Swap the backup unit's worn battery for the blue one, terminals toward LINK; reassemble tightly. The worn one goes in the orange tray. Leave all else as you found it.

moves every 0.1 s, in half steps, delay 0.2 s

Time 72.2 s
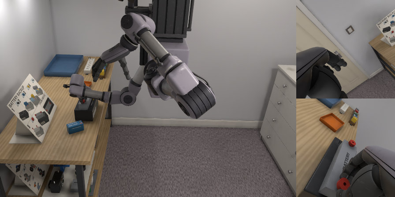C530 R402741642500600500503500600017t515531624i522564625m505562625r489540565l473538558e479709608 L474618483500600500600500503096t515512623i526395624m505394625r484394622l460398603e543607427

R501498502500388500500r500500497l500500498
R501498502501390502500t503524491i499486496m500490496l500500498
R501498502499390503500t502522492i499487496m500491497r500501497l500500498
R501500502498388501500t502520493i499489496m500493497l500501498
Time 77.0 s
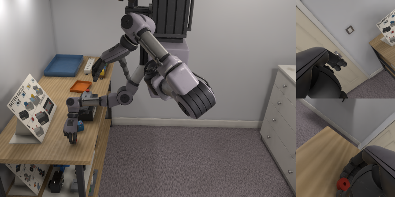C530 R401775583500600500499500400021t515529624i522566626m505564625r488543556l472541551e474706604 L474618483500600500600500503096t515512623i526395624m505394625r484394622l460398603e543607427

Ri501512499r500497507l500499504
Ri500503500r500499506l500499505
Rm500502500
Ri500497501r500501502l500499503
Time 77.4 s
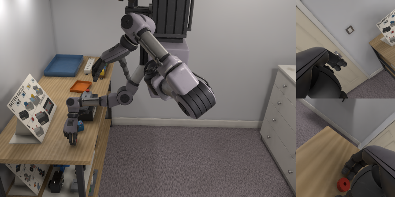C530 R401775583500600500499500400043t515519624i523579625m505574625r489539562l473539555e474706604 L474618483500600500600500503096t515512623i526395624m505394625r484394622l460398603e543607427

hold
Rr500500501
Ri500499500
hold
R500494500
R500480500
R500462500
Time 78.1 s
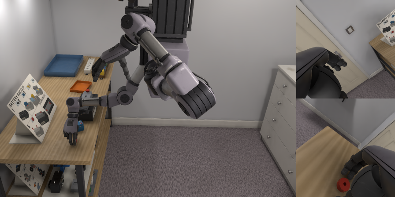C530 R401775583500600500499500400043t514518624i523576625m505576625r489540566l473538559e474706604 L474618483500600500600500503096t515512623i526395624m505394625r484394622l460398603e543607427

R500444500t501506499i500497499m500497499r500500499
R500426500500502500500t500501500i500499500m500499500r500501500
R500402500t501504500i500498500m500498500r500501500
R500386509499510498500t501512498i500494499m500494499r500500498l500500498
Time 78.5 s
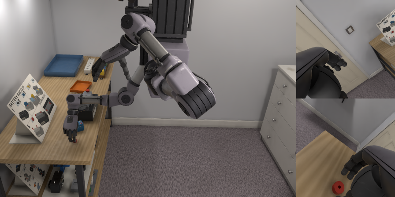C530 R401768583500600500499500400041t515519624i523575625m505575625r489540566l473538559e476707603 L474618483500600500600500503096t515512623i526395624m505394625r484394622l460398603e543607427

R499386531499530498500t500499500i500499500m500499500r500499500l500500501
R502408556499554498500m500501501
R503444578501576497500i500503501m500503501
R502474590499590498500
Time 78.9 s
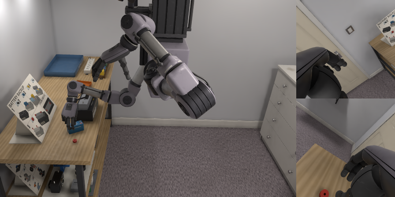C530 R400746585499600500489500401029t516527623i523571625m505571624r489540565l473538558e479708602 L474618483500600500600500503096t515512623i526395624m505394625r484394622l460398603e543607427

R504490593500594500500
R503490598500596500500
R503490596500598500500
R501490597503598501500
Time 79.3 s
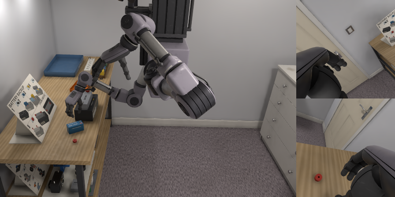C530 R401738602500600500435500424039t515520624i523574626m505574625r489540566l473538560e490714611 L474618483500600500600500503096t515512623i526395624m505394625r484394622l460398603e543607427

R501492597503598501500
R501492597503596501500
R501490597502594499500
R502492594502596499500
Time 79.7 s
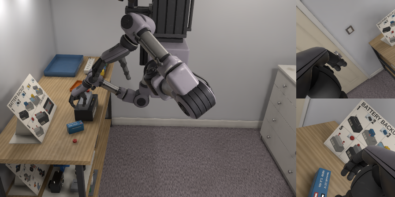C530 R401736622501600500401501483039t515520624i523574626m505574625r489540566l473538560e499716616 L474618483500600500600500503096t515512623i526395624m505394625r484394622l460398603e543607427

R500490595503596501500
R502492594503596501500
R501490597502596499500
R501490597504596498500
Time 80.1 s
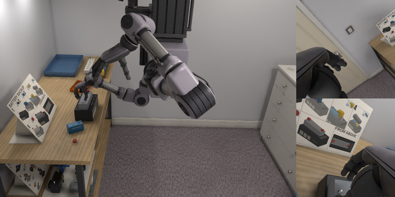C530 R402734641500600499413501549039t515520624i523574626m505574625r489540566l473538560e497716620 L474618483500600500600500503096t515512623i526395624m505394625r484394622l460398603e543607427

R501490597504596498500
R500490595502596499500
R500490595502594499500
R500490586501584497500
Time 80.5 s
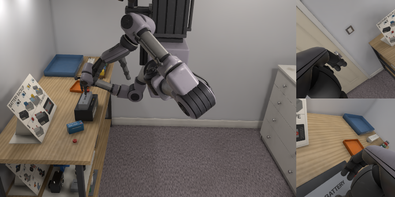C530 R402732661500600499464501593039t515520624i523574626m505574625r489540566l473538560e487712628 L474618483500600500600500503096t515512623i526395624m505394625r484394622l460398603e543607427

R502492565501566497500
R502494543502544499500
R501498522502522499500
hold
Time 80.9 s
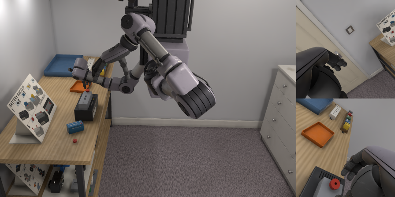C530 R402730678500600499522501598039t515520624i523574626m505574625r489540566l473538560e474704637 L474618483500600500600500503096t515512623i526395624m505394625r484394622l460398603e543607427

hold
R500526500
R498552501502500499500
R502564499
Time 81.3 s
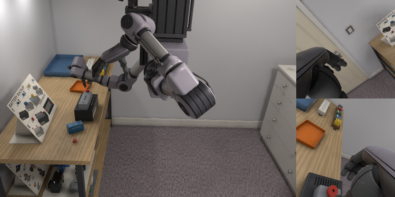C530 R402730681500600500532500595039t515520624i523574626m505574625r489540566l473538560e471703639 L474618483500600500600500503096t515512623i526395624m505394625r484394622l460398603e543607427

R500550500
R500530500
R500510500
hold
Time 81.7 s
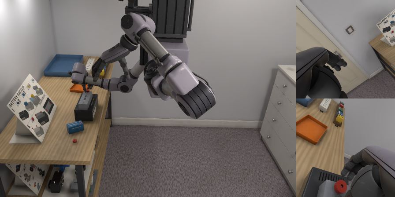C530 R402740681500600500532500595039t515520624i523574626m505574625r489540566l473538560e473704637 L474618483500600500600500503096t515512623i526395624m505394625r484394622l460398603e543607427

Rt500501500i500498500m500498500
Rt500505500i499494500m500495500
Rt500508500i499491500m500492500
Rt500510500i499494500m500495500
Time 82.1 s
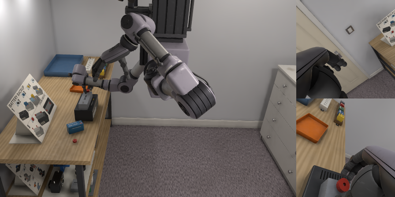C530 R402742681500600500532500595038t515520624i523573626m505573625r489540566l473538560e473704637 L474618483500600500600500503096t515512623i526395624m505394625r484394622l460398603e543607427

Rt500503501i499494500m500495500
Rt500503500m500495500
Rt501504499i500496499m500497499l500500499
Rt501513496i499493498m500495498r500501498l500500497
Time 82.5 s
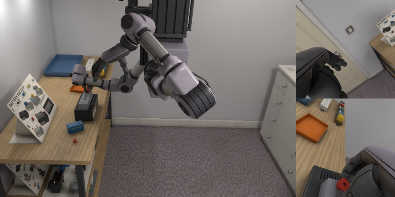C530 R402742681500600500532500595022t515528624i522565626m505566625r489540566l473538560e473704637 L474618483500600500600500503096t515512623i526395624m505394625r484394622l460398603e543607427

Rt501511497i500494498m500497498r500500497
Rt501513497i499492498m500495499r500500497l500500497
Rt501515496i499490497m500494498r500500497l500500498
Rt502518494i499489496m500493497r500500497l500500498
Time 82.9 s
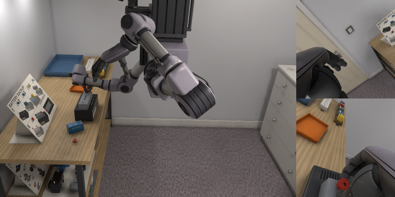C530 R402742681500600500532500595018t515530624i522563626m505562624r489540564l473538557e473704637 L474618483500600500600500503096t515512623i526395624m505394625r484394622l460398603e543607427

R500500500t502517494m500494497r500500497l500500498
R500500500500496500500t502514495i499491497m500496498r500501497l500500498
R500498500500476500500t501514496r500501497l500501498
R500498500500452500500t502515495i499490497m500495498l500501498
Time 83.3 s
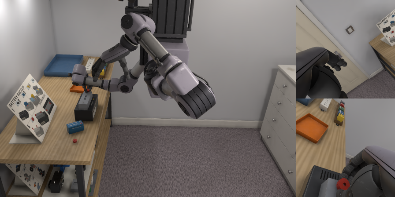C530 R402742681500600500532500595017t515530624i522563625m505561624r489540560l473538555e473704637 L474618483500600500600500503096t515512623i526395624m505394625r484394622l460398603e543607427

R501500502500422500500t502516495r500501498l500501498
R501500502500400500500t502519494i499488496m500493497
R503500501500386500500t502521493i499488496m500492497r500501499l500501499
R503498501498386501500t502523492i499486496r500501499
